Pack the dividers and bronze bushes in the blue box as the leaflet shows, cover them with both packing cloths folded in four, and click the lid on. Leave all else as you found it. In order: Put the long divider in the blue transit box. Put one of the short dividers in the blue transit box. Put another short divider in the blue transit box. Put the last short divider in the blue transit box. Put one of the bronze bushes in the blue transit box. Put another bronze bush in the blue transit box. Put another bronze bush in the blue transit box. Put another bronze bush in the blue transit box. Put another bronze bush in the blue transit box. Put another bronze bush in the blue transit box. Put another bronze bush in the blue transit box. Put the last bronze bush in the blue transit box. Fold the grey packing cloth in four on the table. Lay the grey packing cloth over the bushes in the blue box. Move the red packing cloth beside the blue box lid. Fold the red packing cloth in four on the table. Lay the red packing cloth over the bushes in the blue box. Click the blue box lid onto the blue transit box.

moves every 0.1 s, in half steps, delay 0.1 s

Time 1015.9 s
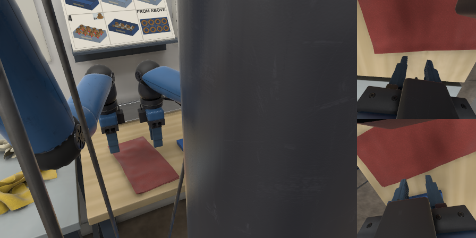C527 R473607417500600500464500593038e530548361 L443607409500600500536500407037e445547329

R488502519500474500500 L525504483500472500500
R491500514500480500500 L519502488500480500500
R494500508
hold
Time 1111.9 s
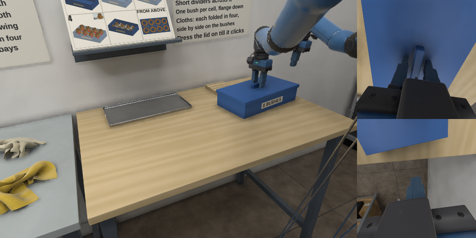C527 R640588552493599512449486585000e658547468 L588602520500600500552500414037e578532442

L499498499499500501509
L499488499
R500498497500500500520 L500474500500500500509
R502496493 L501458499
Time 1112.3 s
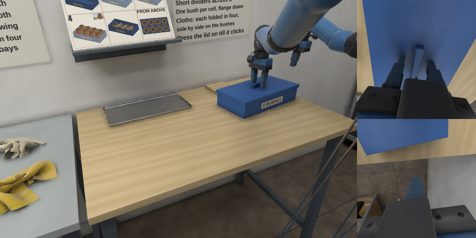C527 R640588552493599512449486585000e658547468 L588600521500600500552500414056e578533442

R502492485500500500536 L499448496500500500507
R504492478501500501500 L491450487501500501500
R506492476503502503540 L480460475504502502505
R506492473504502502537 L468476458508504503500
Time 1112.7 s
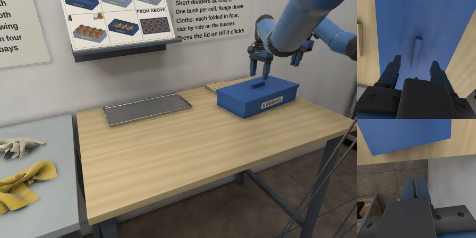C527 R641587548492599513450485585023e659550464 L586589518499600501551502414068e577538438

R506492471505502503532 L458488444511506506506
R506494468507504505500 L453494435512506508500
R508494466508504503513 L450494432512506508505
R509494468508502503500 L449494433511506506500
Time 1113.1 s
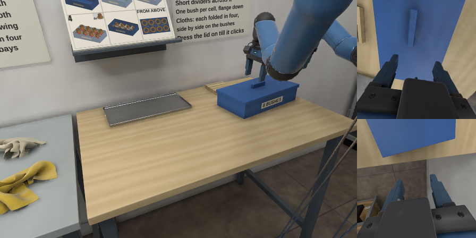C527 R642585541490598519453479585065e661556456 L576587504494599511547513413079e573553422

R509494468507502505510 L451496436511506506505
R509494468507504505500 L451496436511506506500
R508494469507504505509 L451494436512506508505
R506494468505502503500 L450494435512506508500
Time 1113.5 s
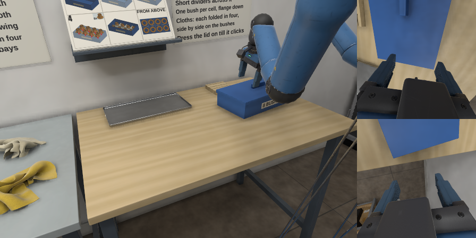C527 R644584534487596525455472585084e663561447 L565585490491597521542523412089e569563406

R506494468505502503507 L451494436511506506504
R506494473505504503500 L459494445510506505500
R506496479505504503503 L467494454508504506500
R505498485504502502500 L475496466507502505500
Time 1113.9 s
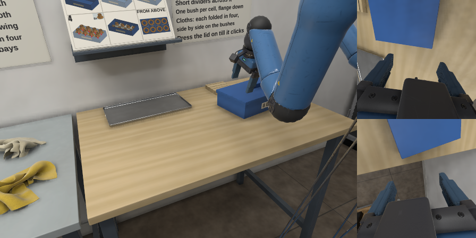C527 R645583528485594529458467585094e664564440 L556584478488595530537532413093e567568391

R504498489 L483498478504502502500
R500498494501500501500 L491500490501502501500
hold
hold
